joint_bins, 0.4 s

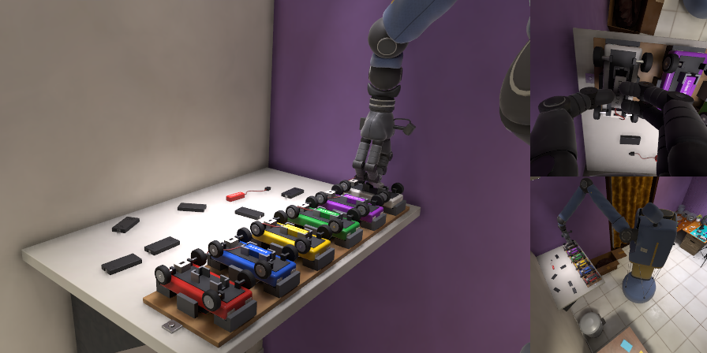R joints 31 135 -89 101 -36 28 20, 41 -977 878, 0 0 -100, 62 78 0, 8, tips 0 -18 159, 15 10 158, -15 15 159. Torso joints 589. Base. Camera 356 109 1231, -4 -95 -31, -100 3 3

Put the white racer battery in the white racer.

127 127 126 128 131 127 121 0 128 128 128 128 128 128 128 128 128 128 128 128 128
